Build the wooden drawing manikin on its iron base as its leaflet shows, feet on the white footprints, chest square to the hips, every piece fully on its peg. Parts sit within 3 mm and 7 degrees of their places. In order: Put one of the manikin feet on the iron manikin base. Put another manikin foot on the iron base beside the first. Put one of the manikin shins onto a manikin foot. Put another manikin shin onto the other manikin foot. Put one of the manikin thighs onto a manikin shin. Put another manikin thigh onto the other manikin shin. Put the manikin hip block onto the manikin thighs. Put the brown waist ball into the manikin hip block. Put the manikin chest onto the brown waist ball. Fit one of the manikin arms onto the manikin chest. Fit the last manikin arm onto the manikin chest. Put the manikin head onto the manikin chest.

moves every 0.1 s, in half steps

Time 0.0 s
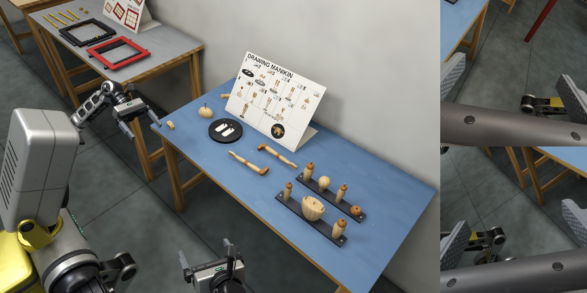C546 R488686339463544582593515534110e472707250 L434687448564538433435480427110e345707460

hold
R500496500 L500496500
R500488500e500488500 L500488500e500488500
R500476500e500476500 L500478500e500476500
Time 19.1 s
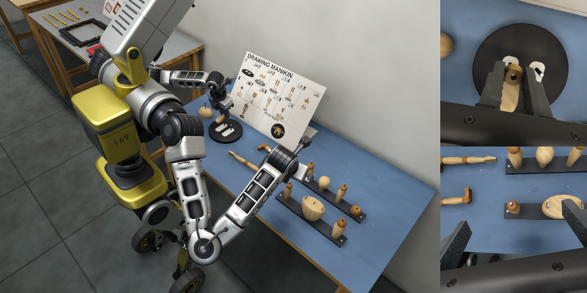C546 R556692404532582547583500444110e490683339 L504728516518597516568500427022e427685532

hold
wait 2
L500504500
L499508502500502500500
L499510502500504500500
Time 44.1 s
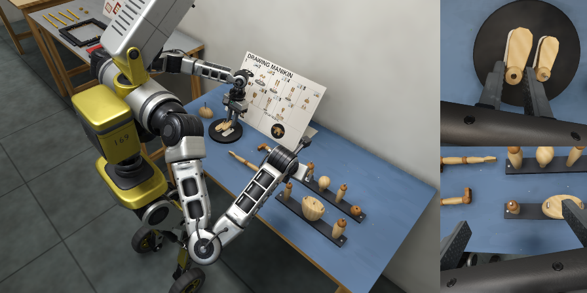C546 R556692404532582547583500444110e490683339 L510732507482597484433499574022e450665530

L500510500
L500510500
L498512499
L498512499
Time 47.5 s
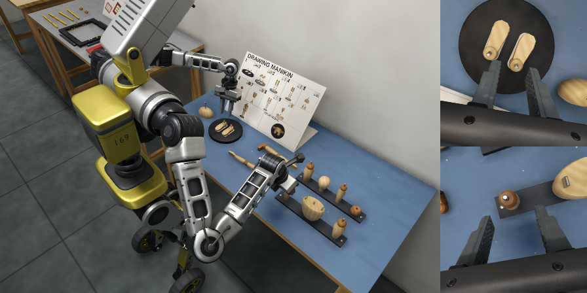C546 R556718409535589529565500424050e489687342 L502723516489596474414504551031e440663539

L419470553484440498500
L419472553484440498500
L420472554486442500500
L422474555486442500500
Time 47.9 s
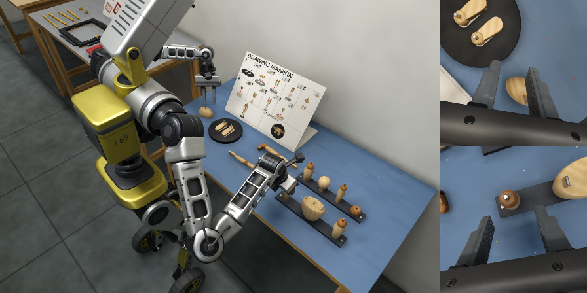C546 R556718409535589529565500424050e489687342 L484717528505593463401509508031e413663550

L422478555484442498500
L421480557484442498500
L422482558486442500500
L422484558486442500500
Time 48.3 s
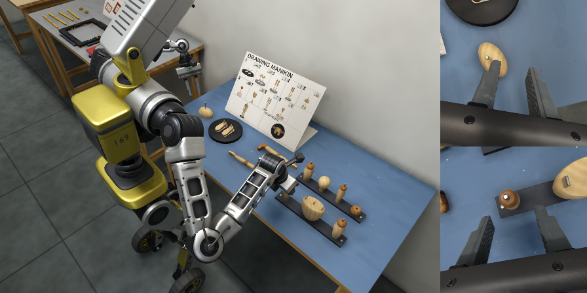C546 R556718409535589529565500424050e489687342 L467713540524588459407508464031e386658551

L422486558486442500500
L424488559486444500500
L428490557487446498500
L437492551490452497500
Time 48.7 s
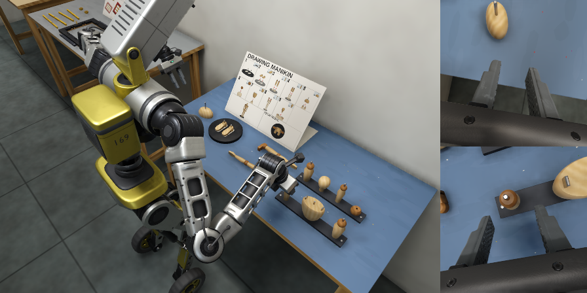C546 R556718409535589529565500424050e489687342 L451710553541584464430503428031e366649545

L450494540491462499500
L466496527493476500500
L478498517496486499500
L490500507498492499500
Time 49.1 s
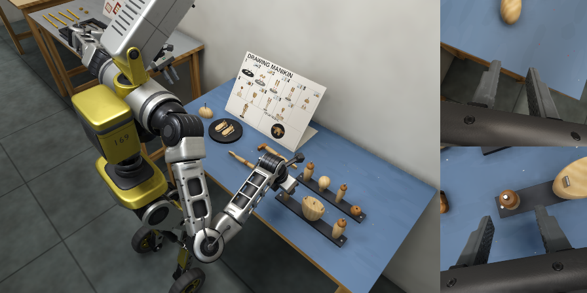C546 R556718409535589529565500424050e489687342 L444709558548582468444500417031e359643541

hold
hold
hold
R505514506
R509528511
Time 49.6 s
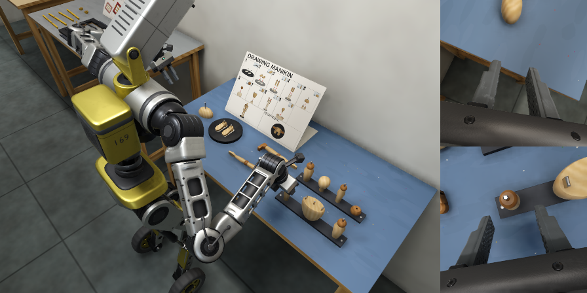C546 R556719410535589529565500424050e489687342 L444709558548582468444500417031e358642541

R514538515
R515542518
R514542515
R514536512
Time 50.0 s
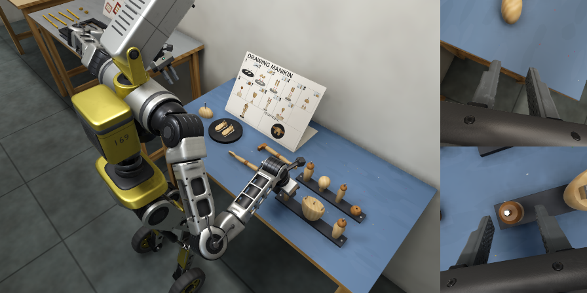C546 R559728413535589529565500424050e491689345 L444709558548582468444501417031e358642541

R510528510
R508520506
R505510503
hold
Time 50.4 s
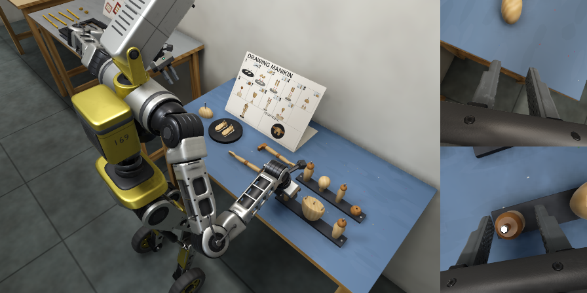C546 R561733415535589529565500424050e492691347 L444709558548582468444501417031e358642541

hold
R500498500500500500460
R500500500500500500460
R500500500500500500464
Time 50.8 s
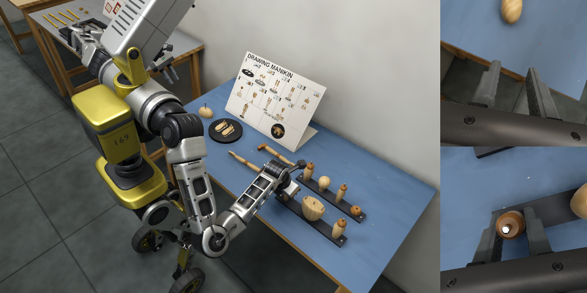C546 R561733415535589529565500424025e492691347 L444709558548582468444501417031e358642541

hold
R500498500
R500482500
R500464500
R499452502
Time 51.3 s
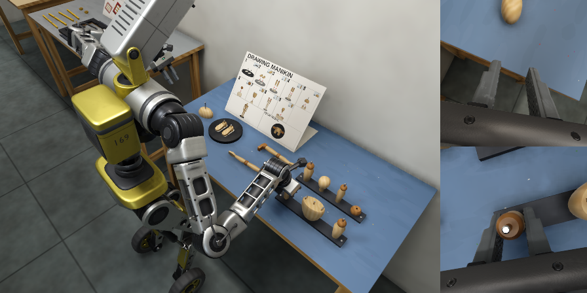C546 R561729415535589529565500424025e493690346 L444709558548582468444501417031e358642541

R499446512500498500500
R497448547500488500500
R493454586500478500500
R489466612500472500500
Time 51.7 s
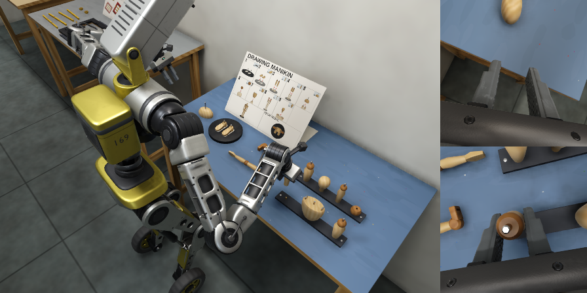C546 R560718425532589532571500429025e503688349 L444709558548582468444501417031e358642541

R481478624500468500500e575514575
R467486623502464501500e556522586
R452488620502464501500e543524589
R435490616502464501500e531524588
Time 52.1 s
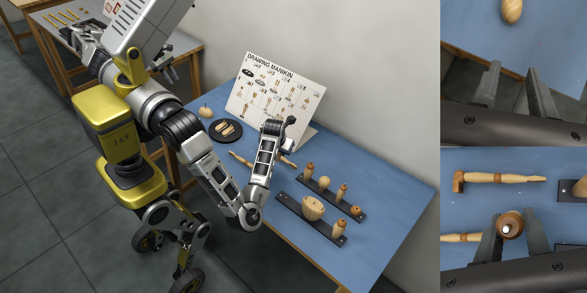C546 R553714451523589539586500449025e517692367 L444709558548582468444501417031e358642541

R426492609500466500500e519524587
R417494603500466500500e510522586
R411498599502464501500e503518586
R409500595502462501500e497516584
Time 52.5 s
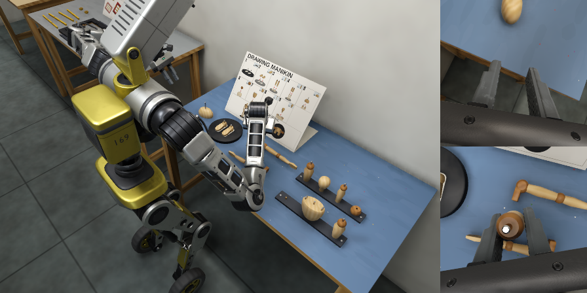C546 R535713474512589543596500474025e520697386 L444709558548582468444501417031e358642541

R408502592502462501500e493512586
R410504596502464501500e491508589
R417506600500464500500e487502594
R426508605500464500500e486494596
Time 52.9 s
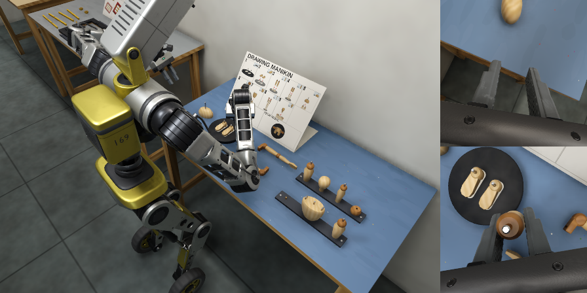C546 R516714495500589545600500502025e518698406 L444709558548582468444501417031e358642541

R435510603502466501500e484488592
R448518588502472501500e481488575
R460526570502482501500
R475526546503492500500
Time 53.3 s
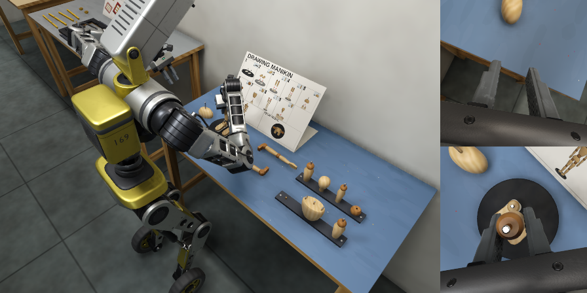C546 R504718514490589544597500522025e514696423 L444709558548582468444501417031e358642541

R488520524
R497510508 L500500500
R499504502
hold
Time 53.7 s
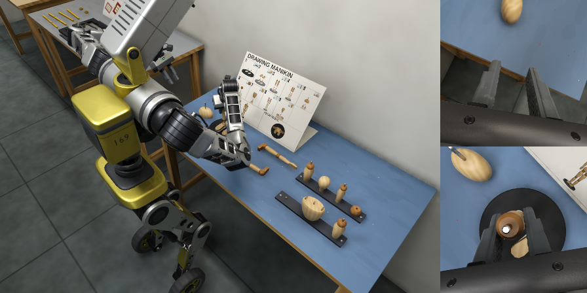C546 R502721517490589545597499523025e513696425 L444709558548582468444501417031e358642541

hold
hold
R502502501
R502506501
R500506500
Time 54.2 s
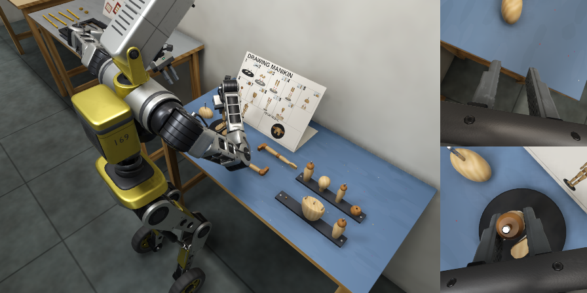C546 R503721517490589544597500523025e512696425 L444709558548582468444501417031e358642541

R500506500
R500508500
R500510500
R500512500
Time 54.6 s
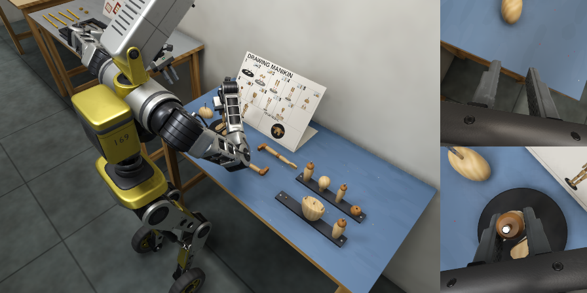C546 R503723517490589545597499523025e512696424 L444709558548582468444501417031e358642541

R500512500
R500510500
R500510500
R500510500
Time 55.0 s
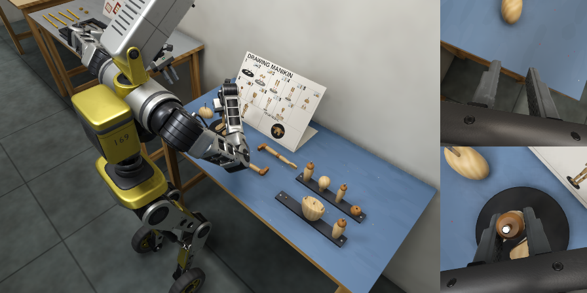C546 R502726517490589544597499523025e512697424 L444709558548582468444501417031e358642541

R500510500
R500512500
R500510500
R501510498
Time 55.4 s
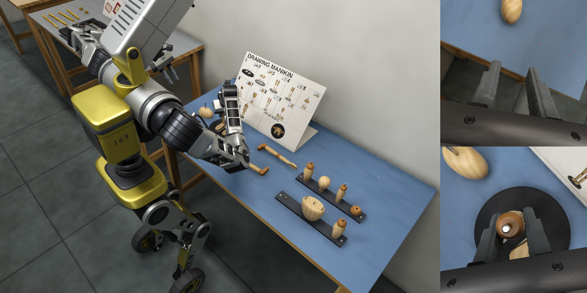C546 R502727517490589545597499523025e511697423 L444709558548582468444501417031e358642541

R500500500
hold
hold
hold
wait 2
